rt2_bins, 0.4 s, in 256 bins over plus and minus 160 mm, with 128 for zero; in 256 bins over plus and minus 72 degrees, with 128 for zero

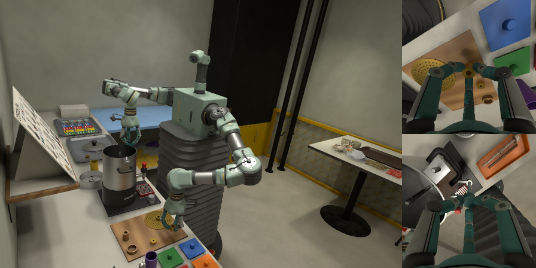R 392 -78 1039, 0 1 -100, -96 -27 -1, 22, tips 0 -19 147, 16 10 147, -16 9 147. L 393 364 821, 0 0 -100, -1 100 0, 19, tips 0 16 146, 15 -9 146, -16 -9 146. Base. Camera 909 1035 1573, -63 -69 -35, -77 63 12

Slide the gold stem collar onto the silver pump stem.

0 128 128 128 128 128 128 189 128 124 128 131 129 128 124 130 128 128 128 128 128 128 128 248 128 129 128 128 128 128 128 128 128 128 128 128
